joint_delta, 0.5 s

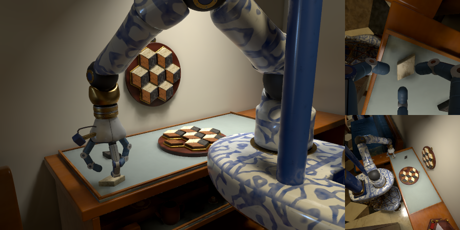R joints -99 52 -59 109 56 55 21, 311 366 48, 0 0 -100, 99 -15 0, 47, tips 0 -31 133, 27 15 133, -27 16 133. Torso joints 537. Base. Camera -343 622 374, 79 -55 -25, -58 -82 -3

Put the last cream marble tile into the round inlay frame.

R535526537495528471474499t500500500i500500500m500500500 B500500500
